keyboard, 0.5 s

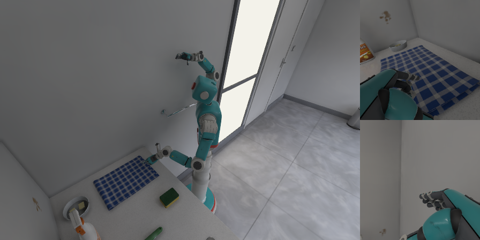R 24 272 1009, -33 29 -90, -83 -55 12, 63, tips 10 -8 81, 14 69 82, 3 70 83, -8 70 80, -19 69 68. L -189 836 708, -46 78 42, 73 6 68, 48, tips 10 8 81, 10 -69 82, 4 -29 49, -7 -26 44, -14 -26 41. Camera 896, 2 58 81, 100 -3 0

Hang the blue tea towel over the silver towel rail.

L> a11 f41 s2 x1 little 0 0 -1
